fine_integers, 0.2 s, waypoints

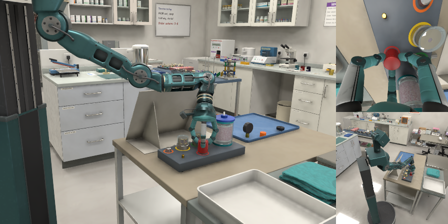R 603 146 87, 1 0 -100, -11 99 0, 35, tips 0 -26 152, 22 13 152, -22 13 152. Base. Camera 721 -968 508, -22 94 -26, 97 23 1
60299,14580,8655,-1655,31314,-1,3457,0,-2563,15181,2198,1269,15198,-2230,1287,15197,0,0,0

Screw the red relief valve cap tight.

60365,14557,8724,-1095,31395,36,3455,0,-2666,15177,2251,1271,15144,-2328,1336,15193,7,0,2
